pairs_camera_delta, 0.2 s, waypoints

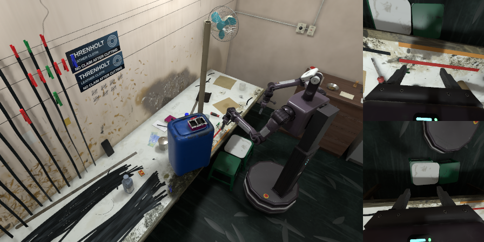R 808 -101 2368, -14 77 62, -47 50 -73, 70. L 414 46 2265, -18 65 73, -54 56 -63, 88. Base. Camera 1706, 1 -72 -69

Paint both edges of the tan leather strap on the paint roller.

R: position x=-7 y=+2 z=-2 rotation rx=+0.7 ry=-14.7 rz=-5.6 grip=-40 | L: position x=+6 y=-1 z=+4 rotation rx=+5.1 ry=-10.9 rz=-5.9 grip=-40
